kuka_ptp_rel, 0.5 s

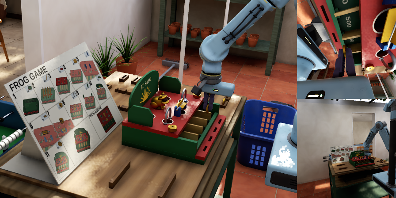R joints -46 18 -28 127 -155 -45 -69, 407 145 115, 0 0 -100, 100 -1 0, 5. Torso joints 533. Camera 147 1438 730, 31 -85 -42, -93 -36 5

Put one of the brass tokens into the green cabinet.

PTP_REL {A1 -15.25, A2 6.62, A3 -0.65, A4 -5.49, A5 5.23, A6 -0.27, A7 11.61}
GRIP(0.4)
